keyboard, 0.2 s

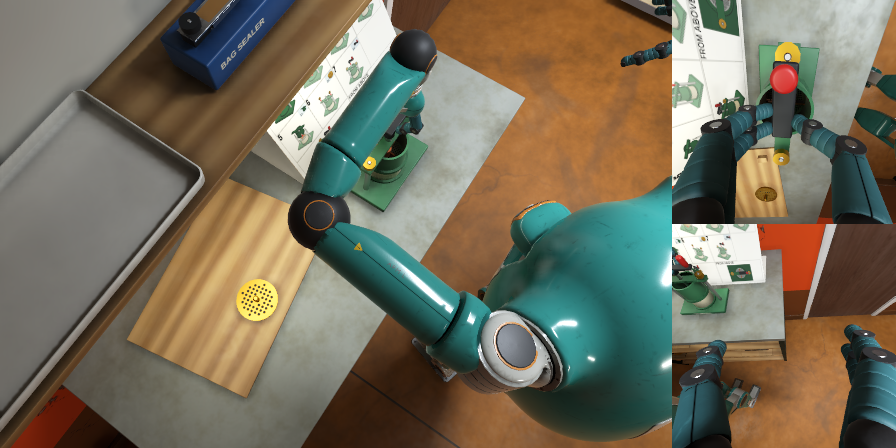R 565 735 603, -59 71 39, 56 0 83, 126, tips 0 -75 146, 12 74 147, -12 74 147. L 107 863 486, -3 100 3, 83 4 -56, 18, tips 0 16 144, 12 -19 147, -12 -19 146. Base. Camera 1048, -1 95 30, 100 1 0

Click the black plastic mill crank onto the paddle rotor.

L> thumb 0 17 7 index 0 -15 5 middle 0 -15 5
